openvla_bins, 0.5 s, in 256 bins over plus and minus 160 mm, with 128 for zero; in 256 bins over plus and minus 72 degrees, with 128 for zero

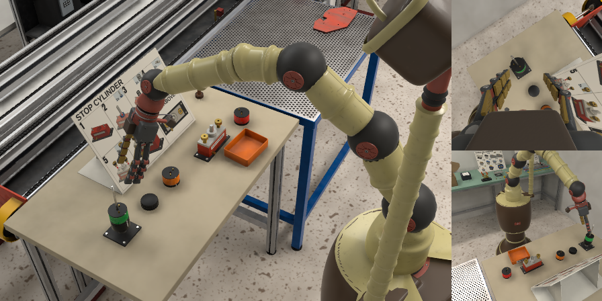R -278 50 1626, -36 79 49, -47 -61 64, 80. Base. Camera 1383, -2 -72 -70

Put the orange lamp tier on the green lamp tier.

162 108 166 129 152 153 154 128 128 128
